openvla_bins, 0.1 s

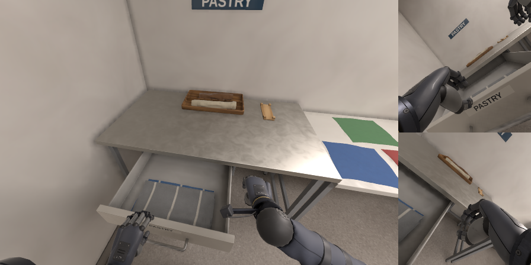R 172 219 559, 5 53 85, 13 -85 52, 28, tips 15 25 124, 21 68 125, 4 68 125, -13 69 121, -28 71 110. L -171 315 518, 13 14 98, -16 98 -12, 35, tips 15 -22 124, 21 -72 125, 4 -72 125, -12 -73 122, -27 -75 109. Base. Head 11 40. Camera 1450, 0 -77 -64

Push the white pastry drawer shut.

140 126 126 132 128 129 75 128 128 128 128 128 128 128 128 128 128 128 128 128 128 128 131 136 126 135 129 126 94 128 128 128 128 128 128 128 128 128 128 128 128 128 128 128 128 128 128 128 128
